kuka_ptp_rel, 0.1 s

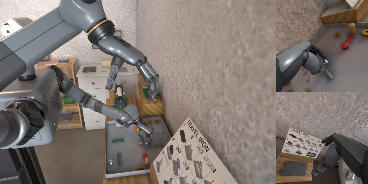R joints 39 122 10 120 110 -97 62, 413 -331 589, 0 0 -100, 91 -42 0, 96, tips 17 -13 122, 29 106 123, 6 107 125, -18 107 121. L joints 26 31 -47 99 23 -59 29, 578 56 35, 0 0 -100, -89 46 0, 14, tips 17 -25 124, 25 -67 125, 6 -44 75, -13 -40 66. Torso joints 756. Base. Camera 339 -730 775, 20 88 -44, 97 -22 1

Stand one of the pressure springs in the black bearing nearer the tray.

L: GRIP(13.2)
L: SET_thumb({thumb_x 0.3, thumb_y -1.7, thumb_z 0.5})
L: SET_index({index_x -0.3, index_y 1.6, index_z -0.2})
